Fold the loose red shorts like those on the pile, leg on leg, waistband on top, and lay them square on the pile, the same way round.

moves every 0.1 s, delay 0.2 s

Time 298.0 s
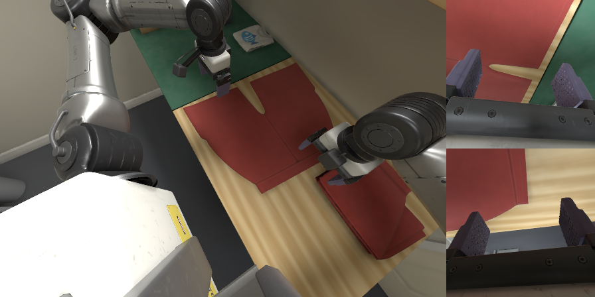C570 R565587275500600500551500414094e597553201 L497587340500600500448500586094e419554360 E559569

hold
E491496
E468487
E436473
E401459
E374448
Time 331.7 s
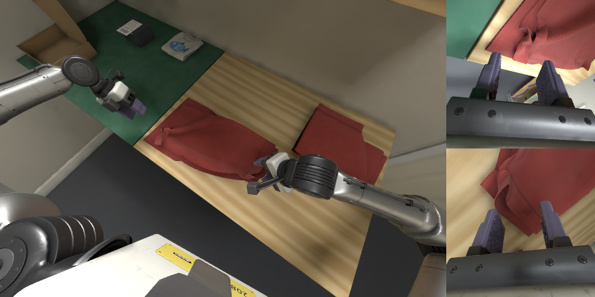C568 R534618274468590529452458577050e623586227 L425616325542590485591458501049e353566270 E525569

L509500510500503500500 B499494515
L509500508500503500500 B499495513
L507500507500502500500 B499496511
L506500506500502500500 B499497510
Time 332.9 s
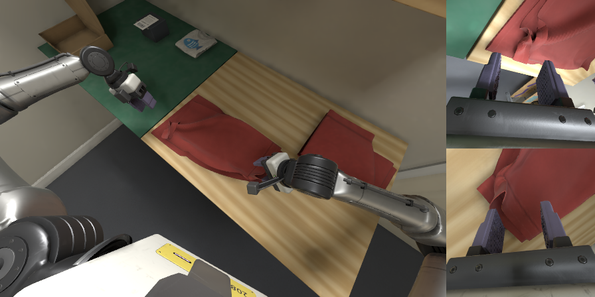C568 R534618274468590529452458577050e623586227 L432616333540590482591458494049e359567281 E525569

hold
L500500499500500500493
R500500500500501500500 L502501498501501501500
R500500500500502500500 L506502495501502502485
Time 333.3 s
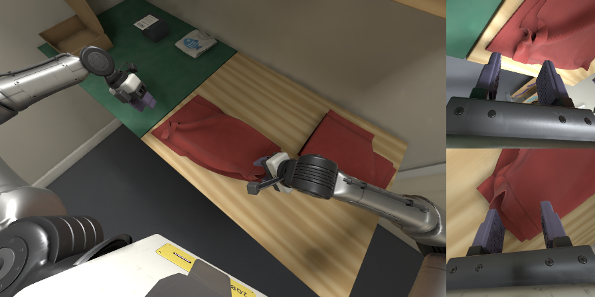C568 R534618274468590529452458577050e623586227 L432616333540590482591458494049e359567281 E525569

R498500500500503501500 L510503490502504503500
R498500501499505501500 L514504486504505504483
R497500501499508501500 L517506482505507506500
R497500501499510501500 L520507480506508508492
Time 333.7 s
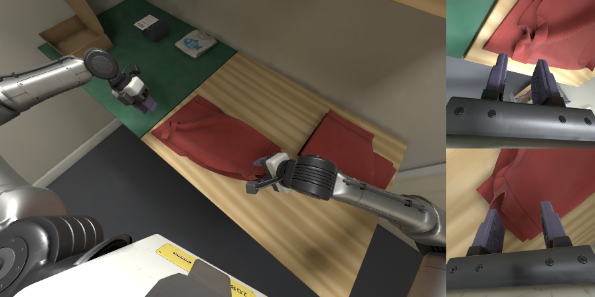C568 R534618274468590530455458579050e623586227 L435617330537591483592461490029e360567281 E525569

R496500501499511502500 L522508479506509508500
R495500501499513502503 L522509478507509509492
R494500501498515502500 L520510478507510509500
R494499501498515502500 L519510480507511509492
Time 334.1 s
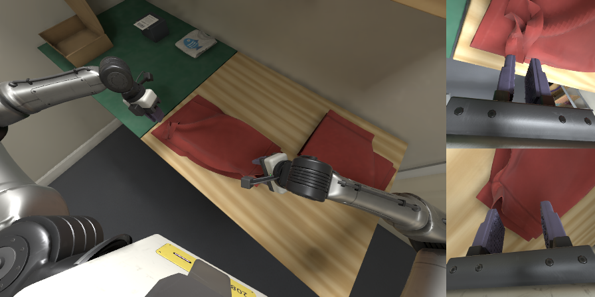C568 R533618274471590533468458585050e621587229 L443620322525596487593473476013e362567284 E525569

R494499502499515502500 L517510483507511509500
R495500502499516502500 L514510486507510509500
R494501501498516503500 L511512488505506507500
R494500501498516503500 L510515490502503504500
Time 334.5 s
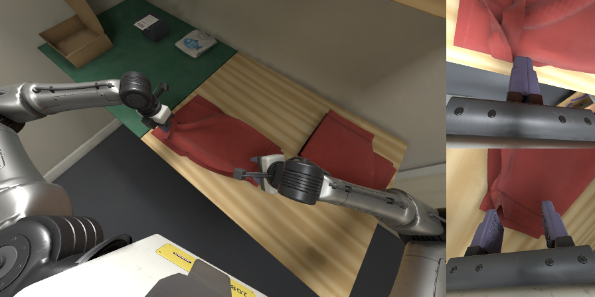C568 R530617275476590537489459591053e618589232 L451625314510599495591489460000e368569292 E525569

R494500501499516502500 L509518491501502502500e510503510
R494500501499516502500 L508520491501503501500
R494500501498516502500 L507520492501503502500
R494500501498516503500 L506520493501502502500
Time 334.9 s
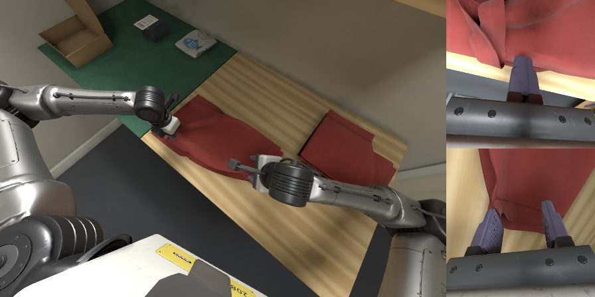C568 R528617275482590540512462592053e614592236 L455631310504600498589496455000e373570297 E525569

R494500501498516503500 L505517496501502502500
R495500501498516502500 L502513498501503502500
R494500501498516502500 L498508501
R494500501499516502500 L496504503
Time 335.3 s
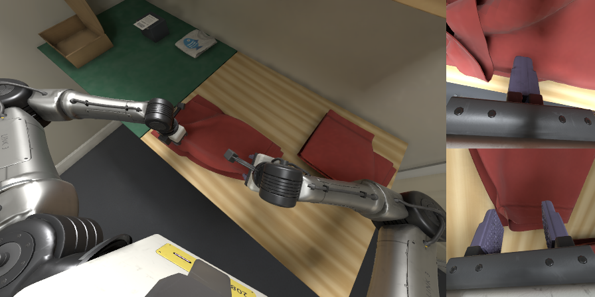C568 R525617275488591541534465587053e610594241 L457639307501600500588499452000e377573300 E525569

R494500500499516502500 L493503505
R495500500498516502503e490496511 L491503507
R494500500498516503500e492488512 L489501508
R494500501499515503500e492482513 L489500509
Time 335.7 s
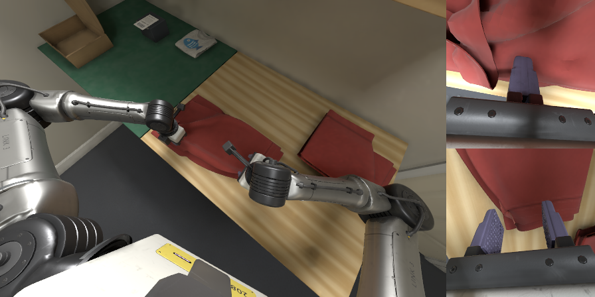C568 R523617276495591541555468578053e604597245 L455641309500600500587500450000e377574300 E525569

R494501501498515502500e492485513 L490500509
R495500501498516502500e492484513 L489500509
R495500500498516502500e492483512 L489500509
R494500500498516502500e492483512 L488500509
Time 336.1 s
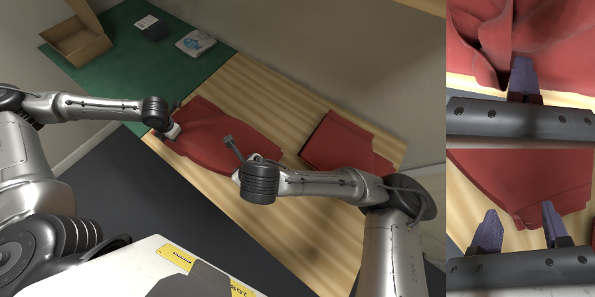C568 R521618276501592539572473564053e601591250 L451641312500600500587500450000e374573297 E525569

R494500500498516503500e491483511 L488500510
R494500501499516503500e490482511 L487500510
R494500500498516502500e490482511 L488500510
R494500500498515502500e489482510 L487500510
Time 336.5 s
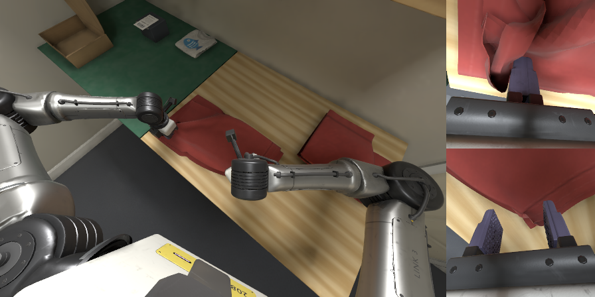C568 R518618276506593536586477546056e597585255 L446641316500600500587500450000e371572294 E525569

R494500500498515503500e491484508 L487500510
R494500500499516503503e491483508 L487501511
R494500500498516502500e491483508 L488501510
R494499500498516502500e489482508 L488500510
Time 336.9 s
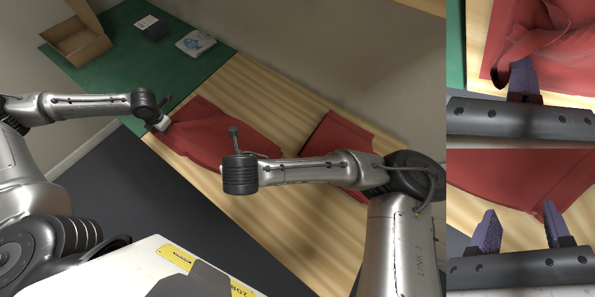C568 R516618276511594532595481526056e593577259 L441641320500600500587500450000e368572292 E525569

R494500500498516503500e490491506 L489500510
R494500500499516503500e491498505 L489500509
R494500500498515502500e492496505 L489499509
R494500500498516502500e492490505 L489498510
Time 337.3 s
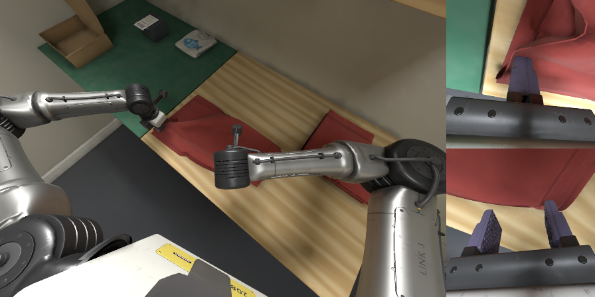C568 R513618276514595527599484503059e589571262 L436641324500600500587500450000e366571289 E525569

R494500500498516502500e490493505 L490497510
R493500501499516503500e493499504 L492496509500500500510
R493501500498516503500 L494493508499500499508
R494499500498516503500 L497488510499500498512
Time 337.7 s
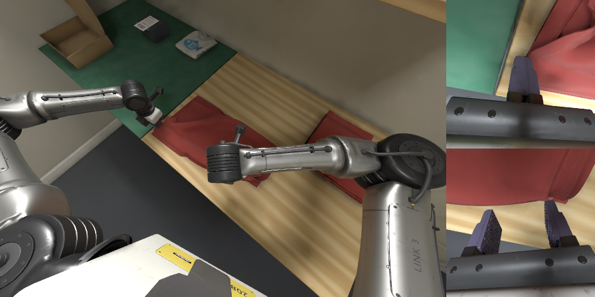C568 R511619276517596520597487481059e585570264 L431641328500600500587500450000e365571288 E525569

R494500500498515502500e494497503 L500483512499500497500
R494500500499513502500e492486504 L502478514499500497512
R495500500499512502500e494488503 L503476515498500498500
R496501499499510502500 L504476515498500498518
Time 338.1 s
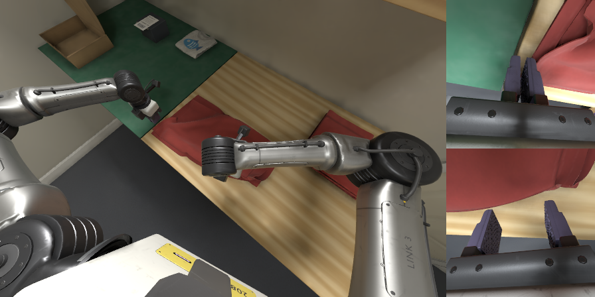C568 R508618276517598514591490460059e582570266 L431635333504600498587496450006e364570287 E525569

R497499500499508501500 L506475514499500498500
R497501500499506501500 L505479512499500498509
R498500500500505501500 L504483509
R499500500500503500500 L502489506
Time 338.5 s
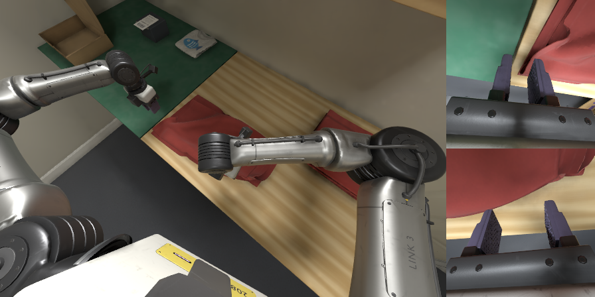C568 R506618276517598511585491448059e580567266 L432625339507600496587493450028e366568289 E525569

L501495503
hold
hold
hold
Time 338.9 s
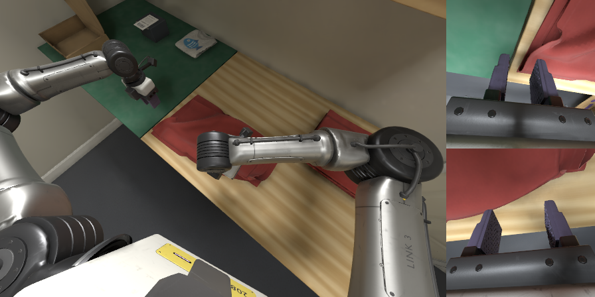C568 R506618276517598510583491445059e580568267 L433621341507600496587492451030e367567291 E525569

R500500500500500500503 L505500498500500500505
L511501496500501500511
R499500499 L521502494
R499500498501500500500 L529503491500502501510
R498501498502501500500 L536503488501503501500
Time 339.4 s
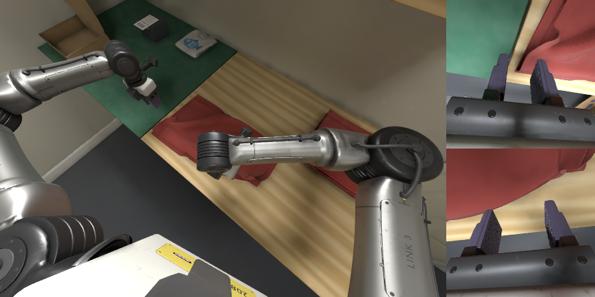C568 R506618276517598510583491445062e580568267 L435621340507600496586492450036e368567292 E525569

R498501498 L542504486501504501506e522499521
R497501497501500499500 L546505484501504501500e528498524
R497500497502500499503 L549505484501504501505
R496501498502501499500 L549506483501505502500
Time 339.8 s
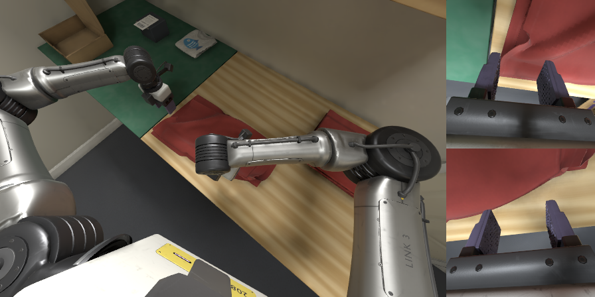C568 R505618275517598511583492444062e579568267 L449622336506600496584493447052e375568299 E525569

R496501498502501500500 L548506482501505502505
R496501497502501500500 L545507482501506502500
R496501497502501499500 L541507483502506501506e537501519
R496502497502501499500 L534508484502506501500
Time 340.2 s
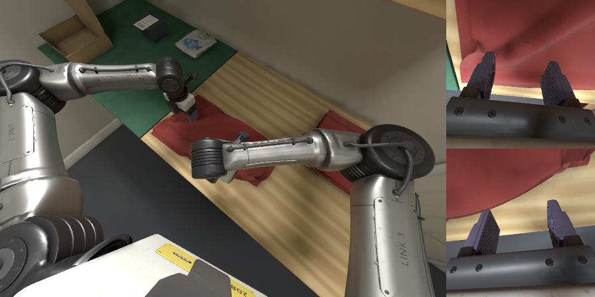C568 R504619274518597514582493443065e577568268 L469625329503600498581496441062e390569309 E525569

R495501497502501499500 L526508486501505502500
R496501498502500499503 L519511487500504501500
R496502498502500499500 L515515487
R496502498502501500500 L512518486500500500500
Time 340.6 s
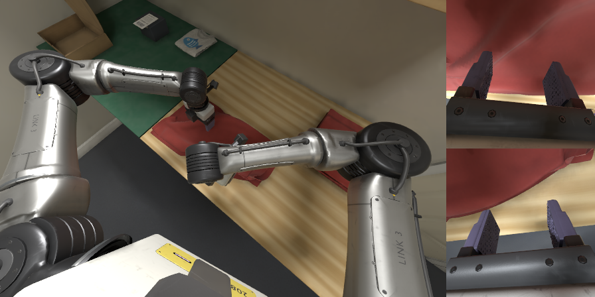C569 R498621275520597516581493441065e571570270 L481630324500600500575500434068e400571319 E525569

R496502498502501500500 L510519487
R497502500502501499500 L507518490
R497502500502500499500 L505516493
R496502501502501500500 L504512498
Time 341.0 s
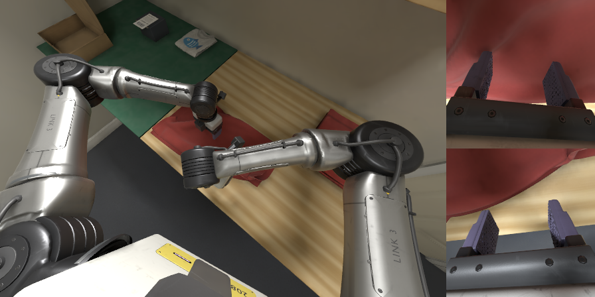C569 R497622274521596519580495440068e569570271 L486637319500600500575500433068e406575320 E525569

R496502502502501500500 L505508503
R494503504 L506505506
R492504506502500499500 L507504508
R490505507 L508502509
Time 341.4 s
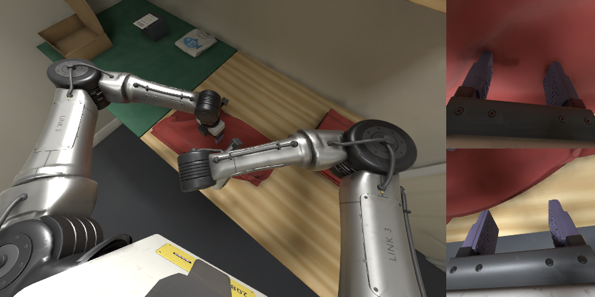C569 R495623274522595521579496439068e567570272 L488642318500600500574500433068e409578321 E525569

R489505508502501500500 L508500510
R487506509502501500500 L509500510
R486506510502501499500 L510500511
R485506510502501499500 L511500512
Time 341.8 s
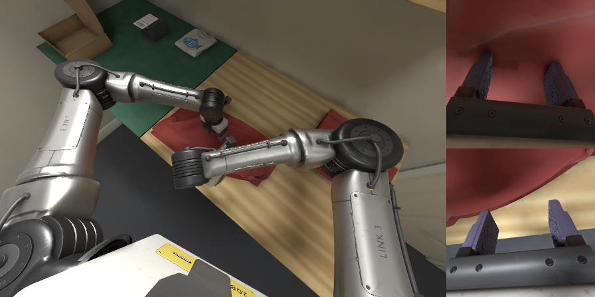C569 R492625277522595523579496439068e562571273 L491643321500600500574500433068e412579322 E525569

R485506511502501500500 L512500513
R484507512502500500500e483500502 L512500514
R484507512502500500500 L512500514
R483507512502501499500 L512500514
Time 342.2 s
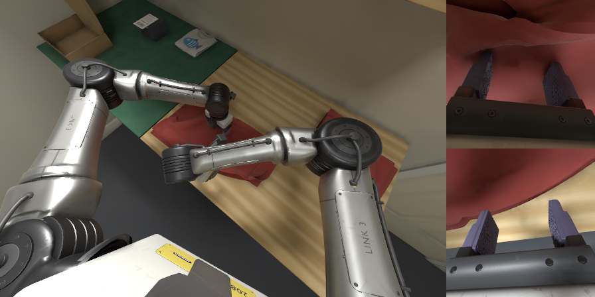C569 R486627282524594526578497437068e555573274 L496643326500600500575500433068e416579323 E525569

R484509512502501500500 L512501514
R484506512502500500500 L513499513
R485506512502500500500 L513499514
R486505511 L512500513
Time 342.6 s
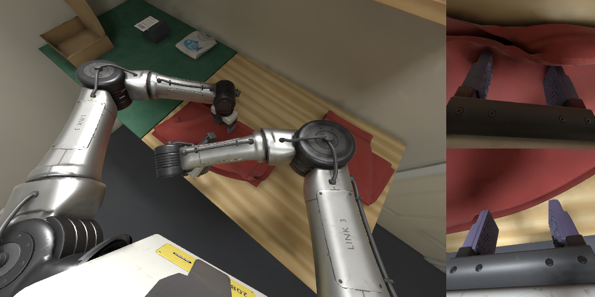C568 R482630285525593528578498437068e551573273 L504643330500600499575500434068e425578321 E525569

R487505510502501500500 L510500512
R488505509 L509500510
R489505508 L509500510
R491504507501500500500 L508500508
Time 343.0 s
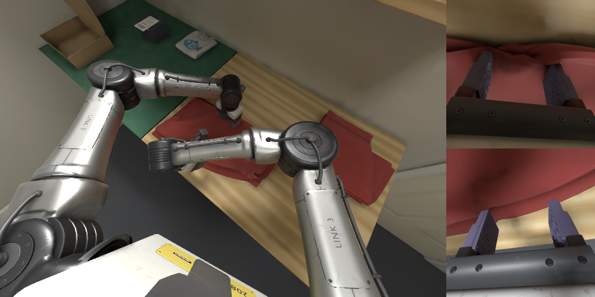C568 R476632289525592530577499437068e545575273 L509642335500600500575500434068e431578321 E525569

R493503505 L506500507
R495502504 L504500505
R496501502 L503500503
hold
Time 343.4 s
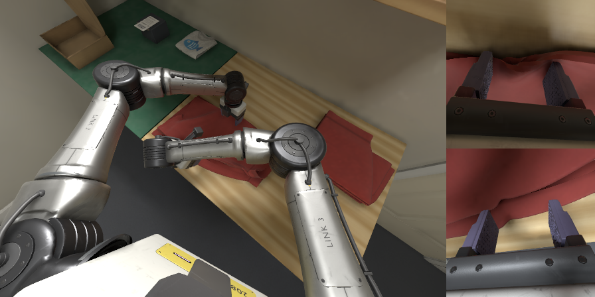C568 R472634292525592531577500436068e541576273 L512642339500600500575500434068e434579322 E525569

hold
hold
R503500503
R505500507500499500500
R509500512500498500500
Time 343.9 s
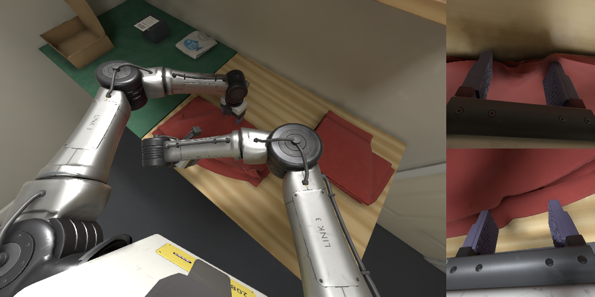C568 R471634293525592531577500436068e540576273 L513642340500600500575500434068e435579322 E525569

R512500514499497500500
R514501516499497501500
R514501516499496501500
R511501514499496501500
